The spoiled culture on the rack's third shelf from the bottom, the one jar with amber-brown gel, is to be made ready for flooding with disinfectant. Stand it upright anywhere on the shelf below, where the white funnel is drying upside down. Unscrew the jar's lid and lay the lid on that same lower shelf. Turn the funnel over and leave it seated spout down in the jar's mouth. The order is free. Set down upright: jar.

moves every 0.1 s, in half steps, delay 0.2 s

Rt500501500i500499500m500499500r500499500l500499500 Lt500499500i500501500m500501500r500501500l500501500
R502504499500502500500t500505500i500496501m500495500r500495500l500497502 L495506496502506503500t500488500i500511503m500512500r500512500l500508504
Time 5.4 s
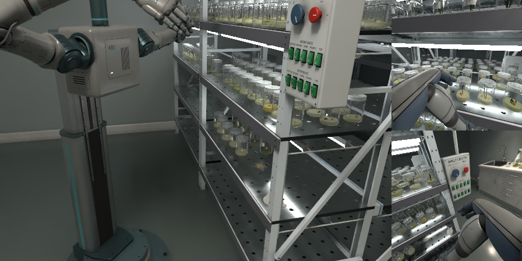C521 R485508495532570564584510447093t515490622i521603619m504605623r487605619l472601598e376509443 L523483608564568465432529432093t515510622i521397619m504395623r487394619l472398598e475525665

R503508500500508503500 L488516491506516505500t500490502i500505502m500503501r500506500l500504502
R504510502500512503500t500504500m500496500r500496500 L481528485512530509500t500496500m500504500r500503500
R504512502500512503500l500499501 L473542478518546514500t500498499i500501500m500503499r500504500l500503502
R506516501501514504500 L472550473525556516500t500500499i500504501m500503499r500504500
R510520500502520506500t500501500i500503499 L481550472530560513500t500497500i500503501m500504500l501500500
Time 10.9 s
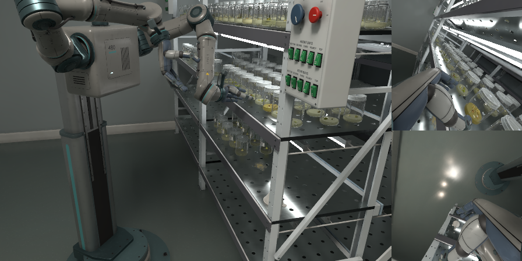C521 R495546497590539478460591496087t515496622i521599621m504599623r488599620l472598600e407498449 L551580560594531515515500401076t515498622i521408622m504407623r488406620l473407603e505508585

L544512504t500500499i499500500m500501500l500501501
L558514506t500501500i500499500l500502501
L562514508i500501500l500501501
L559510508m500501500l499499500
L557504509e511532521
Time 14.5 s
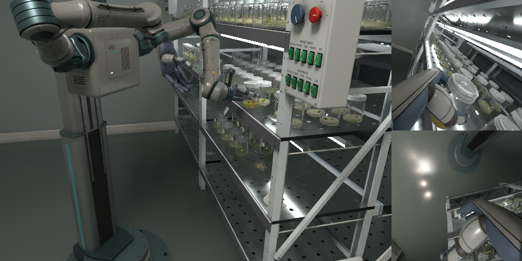C521 R492549493573545448484585551087t515496622i521599621m504599623r488599620l472598600e406505445 L556578558595531506506500400051t517488623i520422623m504423623r487421620l472421607e507509592

R500508503529536495500 L481488459500550500500l502504500
R498510501529534498500 L476494455500550500500e506512548
R498510501529534498500 L468498451500550500500t497462487m501512497e505510539
R498512501530534500500 L457506447500550500500e501504522
R500512503531534501500 L445512441502550499500e501500504
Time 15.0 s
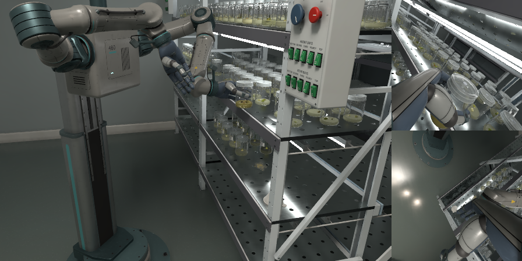C521 R491552493555559441508567574087t515496622i521599621m504599623r488599620l472598600e406509443 L549576545588531464462500408050t517488623i521422623m504423623r487421620l472421607e508511604

R500512503531534501500 L435518441502544499500e501504484
R500514503532534503500 L428522439500538500500e502508466
R500516503532532506500 L427526440500534500500t496462487l501503500e503512458
R501516504532532506500 L423530443501534502500e502516456
R501518504533532507500 L426532446501532502500e498518451
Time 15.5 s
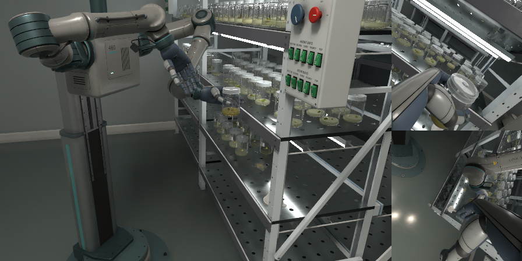C521 R490556494535577446534543584087t515496622i521599621m504599623r488599620l472598600e405515441 L532580528566530431428500431050t517488623i521422623m504423623r488421620l472421607e509513598

R499520506534530509500 L426530446500532500500e497516450
R499520506534526509500 L424530447500536500500e493512448
R499522506536524510500 L424530447500538500500e489508446
R499524506536522510500 L429530446500542500500e484502447
R499524506534520509500 L432530447500544500500e482496451
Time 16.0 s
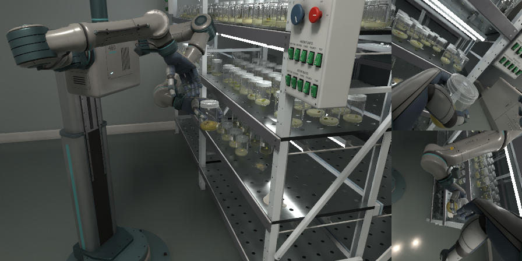C521 R489562497514594468555520581087t515496622i521599621m504599623r488599620l472598600e403521439 L510589511540531414409500458050t516488623i521422623m504423623r488420620l472420607e507517583

R499522506530516510500 L435526451501546502500e478490454
R499520506526512508500 L440524455503546500500
R500516507519510505500 L457516467502536499500e470474455
R500514507515508503500 L475510481500522500500e472474461
R502510506 L491504492500512500500e478480474
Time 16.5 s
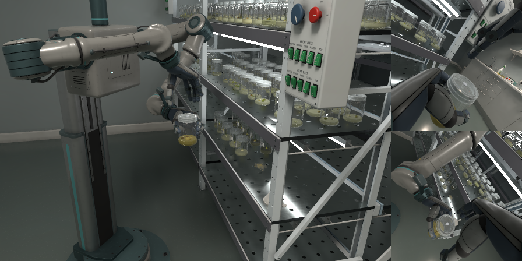C521 R489568499502600495566503575087t515496622i521599621m504599623r488599620l472598600e400528438 L491596497503531405400500497050t516488623i521422623m504423623r488420620l472420607e501515570

R501504502503500500500 L498500497e490490490
hold
L501498502
hold
hold
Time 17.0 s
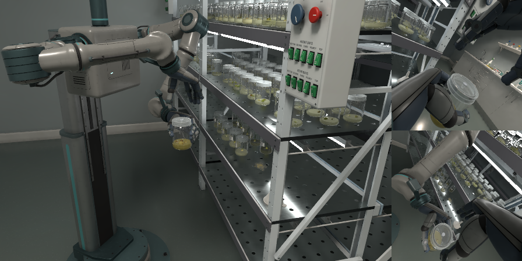C521 R489570500500600500568500574087t515496622i521599621m504599623r488599620l472598600e399529438 L489597496495530405400500505050t516488623i521422623m504423623r488420620l472420607e499512566

R500502500 L500502500
R500508503e502510499 L500508500e500506500
R498516501e502520499 L500516500e500516500
R500526500e500528500 L500524500e500524503
R502532499e500534500 L500532500e500530503
R500540500e500542500 L500540500e500540500
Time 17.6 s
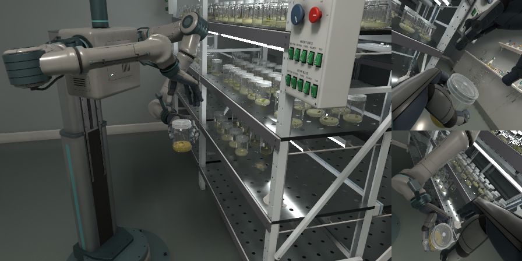C521 R489574500500600500568500574087t515496622i521599621m504599623r488599620l472598600e400533438 L489601495495530405400500505050t516488623i521422623m504423623r488420620l472420607e499516566

R500546500e500542500 L500546500e500544497
R500552500e500544500 L500552500e500548497
R500550500e500546500 L498550501e502548499
R500544500e500544500 L500542500e500540500
R500544500e500542500 L500542500e500540500
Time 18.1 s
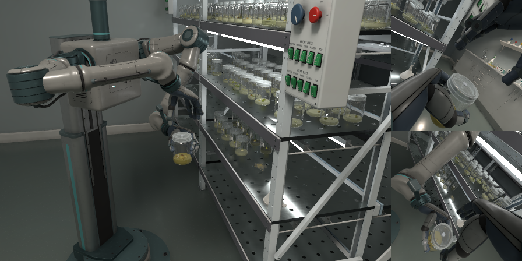C521 R489585500500600500568500574087t515496622i521599621m504599623r488599620l472598600e400542438 L489613495495531405400500505050t516488623i521422623m504423623r488420620l472420607e499526566

R498544501e500542500 L500542500e500542500
R500540500e500542500 L498540501e501538502
R500540500e500542500 L500540500e501538502
R500538500e500540500 L500538500e500536500
R500538500e500538500 L500538500e500536500
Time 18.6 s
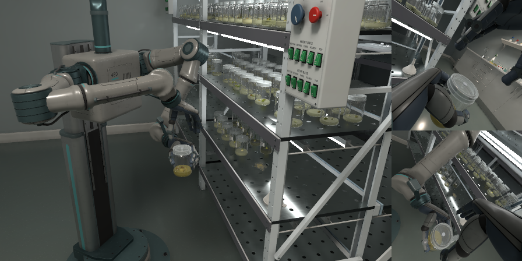C521 R489598500500600500568500574087t515496622i521599621m504599623r488599620l472598600e400556438 L489626495495531405400500505050t516488623i521422623m504423623r488420620l472420607e499541566

R500536500e500538500 L500536500e500534503
R498540501e500542500 L500538500e500538503
R498544501e500544500 L500542500e501542502
R500540500e500540500 L500540500e500538500
R500538500e500538500 L500538503e500538500
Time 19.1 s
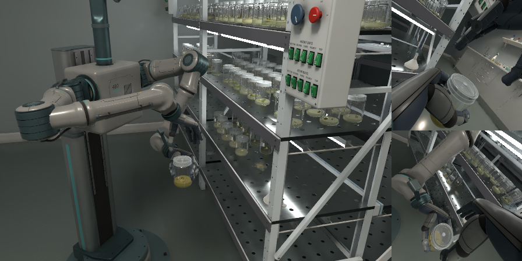C521 R489608500500600500568500574087t515496622i521599621m504599623r488599620l472598600e399565438 L489636495495530405400500505050t516488623i521422623m504423623r488420620l472420607e499549566

R500538500e500538500 L500538503e500536500
R500538500e500538500 L500538500e500536500
R500540500e500540500 L499538498e500538500
R500540500e500540500 L500538500e500538500
R500536500e500536500 L500536500e500534500
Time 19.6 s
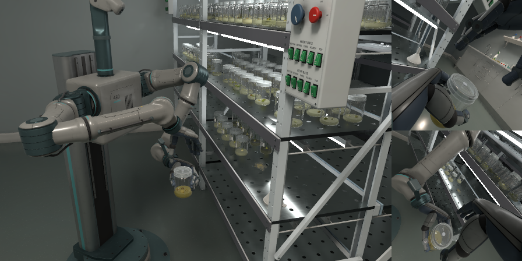C521 R489619500500600500568500574087t515496622i521599621m504599623r488599620l472598600e399576438 L489647496495531405400500505050t516488623i521422623m504423623r488420620l472420607e499560566

R500534500e500534500 L500534500e498534501
R500538500e500540500 L500538500e498538501
R500544500e500544500 L500542500e500542500
R500542500e500542500 L500542500e500540500
R500534500e500540500 L500534500e500534503
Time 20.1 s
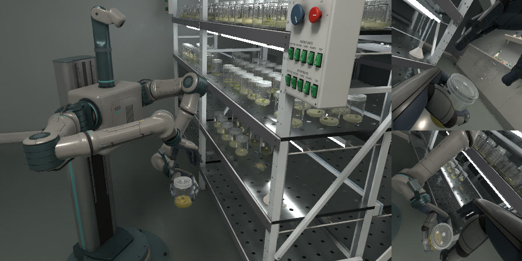C521 R489630500500600500568500574087t515496622i521599621m504599623r488599620l472598600e399587438 L489658495495530405400500505050t516488623i521422623m504423623r488420620l472420607e499571566

R500526500e501534502 L498524501e499524506
R500516500e501522502 L498514501e502516506
L501508502e501506502
hold
hold
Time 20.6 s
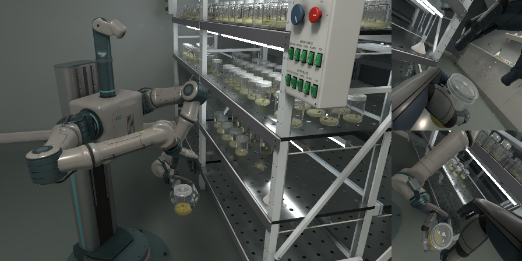C521 R489637500500600500568500574087t515496622i521599621m504599623r488599620l472598600e400597438 L489665496495530405400500505050t516488623i521422623m504423623r488420620l472420607e499580567

hold
R500512500t500504500i500495501m500496500r500496500l500496502
R498524501
R499540498i500497501r500496500
R499550498t500500499i500498501
R499550498t500501500i500499500m500499500
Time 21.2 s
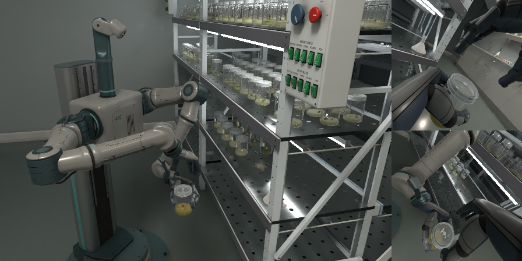C521 R489640500500600500568500574081t515499622i521595621m504596623r488596620l472595602e399597438 L489665496495530405400500505050t516488623i521422623m504423623r488420620l472420607e499580566

R499544498t500501500
R499532498
R500520500
hold
Ri500501500
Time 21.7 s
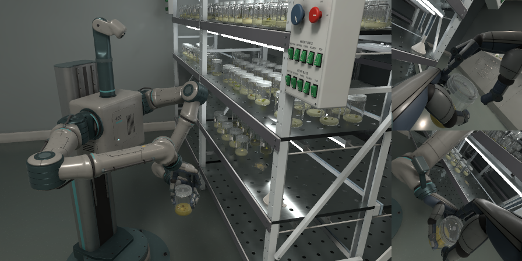C521 R489652500500600500568500573078t515501622i521593622m504594623r488595620l472594602e399601438 L489665496495531405400500505050t516488623i521422623m504423623r488420620l472420607e499580566

hold
hold
Rt500511500i500488501m500488500r500489500l501490503
Rt500512500
Rt500510500i500488501m500488500r500490500l501492503 L500498500
Rt500502500i500501500m500488500r500489500l500495502
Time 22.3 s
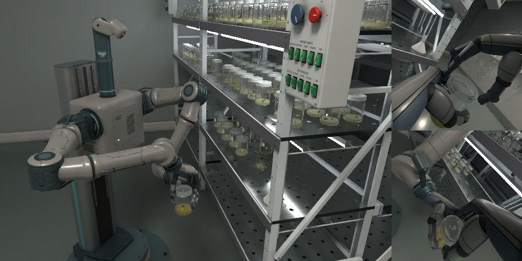C521 R489652500501600500568499573066t515507622i521587623m504589623r488588620l472589604e399601438 L489665496495530405400500505050t515488623i521422623m504423623r488420620l472420607e499580566

Rt500496500i500499500m500498500r500494500l500495501
Rt500511499i500491500m500498499
Rt501527496i499483500m500495499
Rt503536492i499478499m501489498
Ri499478498
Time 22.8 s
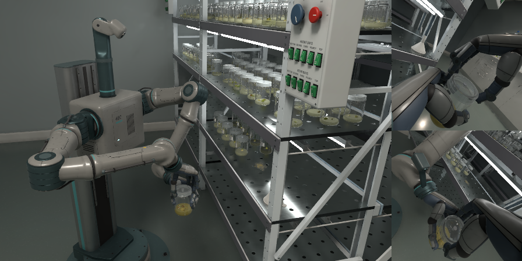C521 R489652500500600500568500573058t515510622i521584623m504582623r488578620l473580606e399601438 L489665495495530405400500505050t515488623i521422623m504423623r487420620l472420607e499580566

Rt503536490i499473497m501484497r500496500l500496501
hold
hold
hold
R498502501500486500500
R498502501500472500500
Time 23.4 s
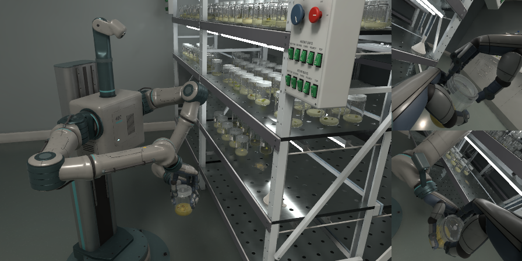C521 R489652500500600500568500573056t515511623i521583623m504581623r488574620l473576607e399601438 L489665496495531405400500505050t515488623i521422623m504423623r487420620l472420607e499580566

R497500500501458502500
R497500500501446502500 Li500518498m500512498r501508499l502504500
R497502500501436502500t495536489i501472496m502487497
R497502500501424502500t490535489
R495500496501414502500t487534489i501470496m503487497 Li500519497m500507498r501508499
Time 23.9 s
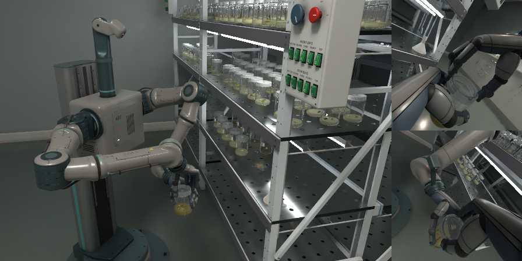C521 R489652500500600500539500592054t525513623i519585623m502579623r488574620l473576607e407601439 L488665495497531405400501504049t515488623i521422623m504425623r488420620l473419607e499581566

R495500496500406500500t486532490m504485497e574492524 L504500505501504502500
R496500495498406501500t486532490
R498500494498406501500m504482496r500495499
R500500493498408501500t500533490i500473498r501491498
R501498492498408501500t505533490i499472497
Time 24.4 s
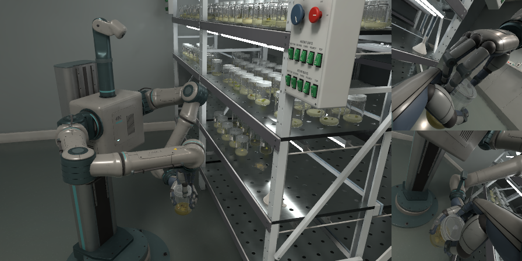C521 R488652500501600501461499592056t511513622i522585623m503583623r487577620l473576607e425598446 L488665495497531405400500503045t515485622i522422623m504426623r489423619l473419606e499580566

R504498492497410500500t508534490i498474497r501493499
R502498493497412500500t510534490m501481496 Lt499466488i499520497l500505501
R502498493496412501500
R504498492497410500500t510535490
R504498492497412500500
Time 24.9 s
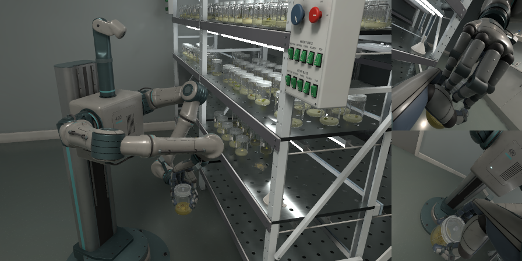C521 R488652500500600502408500539055t508512622i523583623m504583623r487575620l473576607e439588457 L489665495496531405400500504045t515485622i522422623m504426623r489423619l474418606e498579566

R504498492497412500500t509536489m501482496r500497499
R504498492497410500500
R504498492497410500500t509536489r500498500
R502500493497410500500r501497500
R504500492497412500500
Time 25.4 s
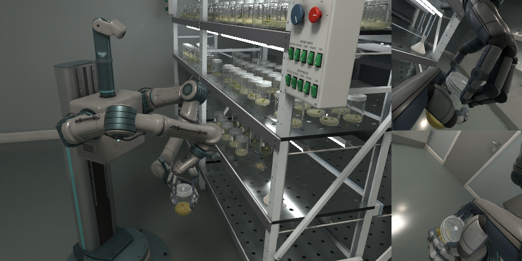C521 R489652500500600502414501450056t512511623i523583623m502582623r487573619l473576607e445572471 L489665494496532405400500505045t516484622i521422623m504426623r489423619l473419606e498579566

R504500492497410500500t507537488m502485496r501503500
R505500494497412500500
R505500494497410500500
R505498494497410500500t504538488i498475497m502486497r500494499
R504498495497410500500
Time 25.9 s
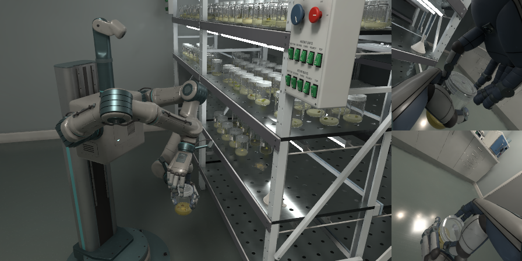C521 R489652500500600502480502402055t516511623i522582623m502580623r487575620l473576607e439563470 L489665494496531405400499505045t516484622i521421622m504426623r488423619l473419607e498579566

R504500495496410498500e450490460
R505500496498412497500t501539488m503488498r500504500
R503500498499412498500
R503498498498418497500t498538488r500503500
R502498499498428497500r501496500
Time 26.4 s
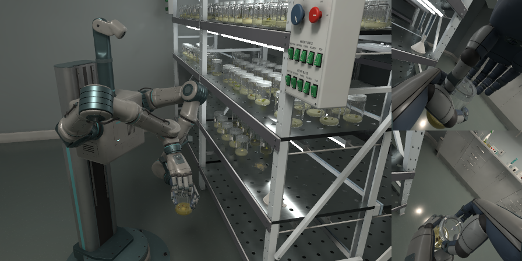C521 R489652500499600501553502415055t520510623i522582623m503579623r487571619l473576607e428561462 L489665495496531405400500505045t516484622i521421622m504426623r489422619l473419606e499580566

R502500499498446497500
R502500499500462497500t497538488m501488497r500496500
R503500498500480497500r500503500
hold
hold
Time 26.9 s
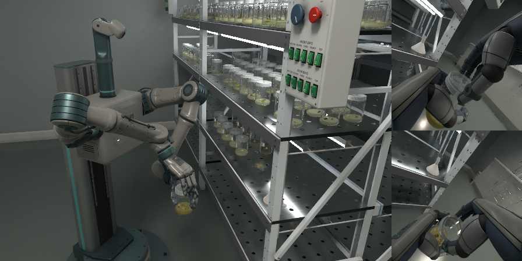C521 R489652500499600501592501460056t518510623i522583623m504580623r488570619l473576607e414564452 L489665495496531405400500505045t515484622i521421622m504426623r489422619l473418606e499580566

R502500499499494498500m501487497r500497500
R502500499499490498500
hold
R503498498500498497500t499538488r500503500
hold
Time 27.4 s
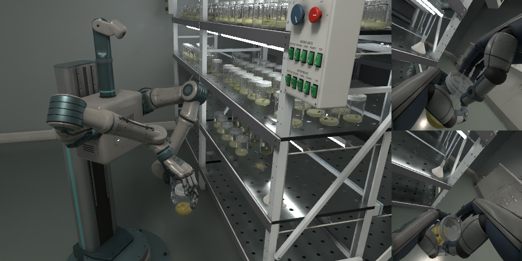C521 R489652500499600500594501465056t517511623i522583623m505580623r488571619l473576607e413564451 L489665495496531405400500505045t515484622i521421622m504426623r489422619l473418606e499579566

R502494496
R502490496500500500500r500496499
R502488499
R502484499
R503482498r500499500
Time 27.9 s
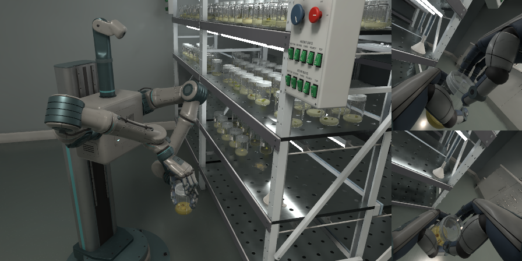C521 R489651500499600500594501466056t516511623i522583623m505580623r488572619l473576607e412564451 L489665495495531405400500505045t515484622i521421622m504426623r489422619l473418606e498579566

R503480498e489502496 Lt500467488m500508498r499507499l500505501
R502482499e489502496
R500490500
hold
Rt504537488m500485496
